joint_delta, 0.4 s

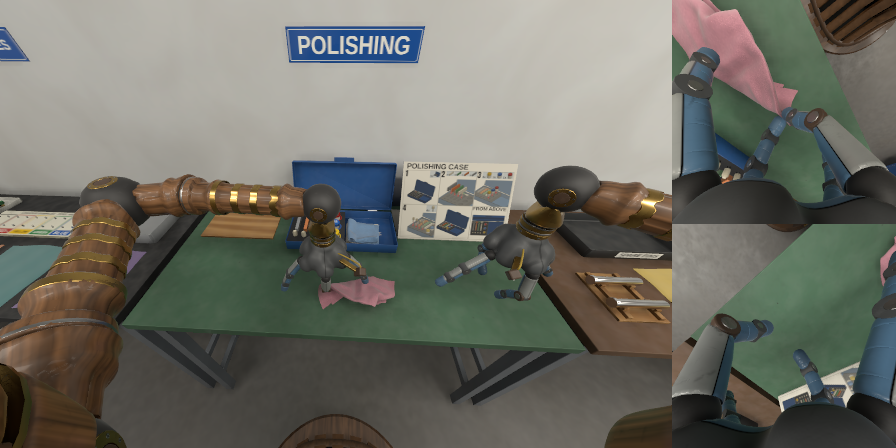R joints 84 98 -85 132 99 -88 41, 477 -392 999, 0 0 -100, 99 14 0, 49, tips 0 -34 179, 146 0 157, 0 34 179, -146 0 158. L joints 35 90 -90 129 90 -90 102, 490 47 945, 0 0 -100, -99 -15 0, 0, tips 0 9 180, 116 0 177, 0 -9 178, -116 0 177. Torso joints 248. Base. Camera 120 1 1500, 75 3 -66, 4 -100 0

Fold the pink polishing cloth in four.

R500500500500500500500501t500500500i500500500m500500500r500500500 L561478467535462509475501t500477485i500500500m500530479r500500500 B500500500
